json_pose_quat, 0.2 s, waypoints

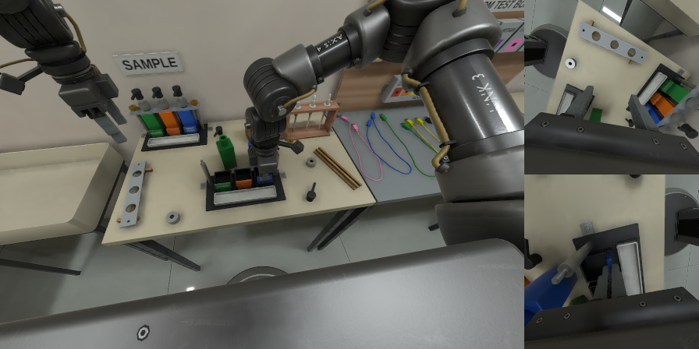R 439 -66 864, 0 0 -100, -100 -1 0, 4. L 510 282 1036, 0 0 -100, 96 27 0, 64. Base. Camera 122 -11 1315, 58 -9 -81, -15 -99 0
{"right": {"position": [0.439, -0.066, 0.864], "rotation": [0.000, -0.710, 0.704, -0.001], "gripper": 0.004}, "left": {"position": [0.510, 0.282, 1.036], "rotation": [0.000, -0.603, -0.798, -0.001], "gripper": 0.064}, "base": [0.000, 0.000, 0.000]}

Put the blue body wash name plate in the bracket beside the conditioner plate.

{"right": {"position": [0.439, -0.066, 0.858], "gripper": 0.000}}
